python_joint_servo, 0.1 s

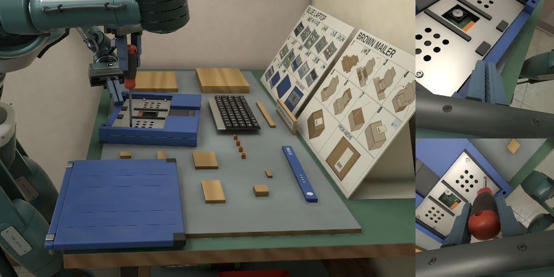R joints 96 34 -82 131 -78 96 -34, 294 -89 200, 1 -1 -100, -74 -68 0, 33. L joints 64 75 -106 134 -85 16 -48, 283 107 49, 14 -82 -56, -99 -16 -1, 3. Torso joints 407. Base. Camera 151 -1304 506, 25 90 -37, 97 -25 3
right.servo_j([1.681, 0.588, -1.423, 2.287, -1.370, 1.679, -0.600])
right.gripper.move(0.033)
left.servo_j([1.116, 1.303, -1.850, 2.341, -1.476, 0.274, -0.830])
left.gripper.move(0.003)
torso.move(0.407)
base.move(0.000, 0.000, 0.000)

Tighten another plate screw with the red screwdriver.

right.servo_j([1.705, 0.593, -1.462, 2.280, -1.358, 1.647, -0.081])
right.gripper.move(0.018)
left.servo_j([1.117, 1.298, -1.856, 2.331, -1.492, 0.285, -0.812])
left.gripper.move(0.007)
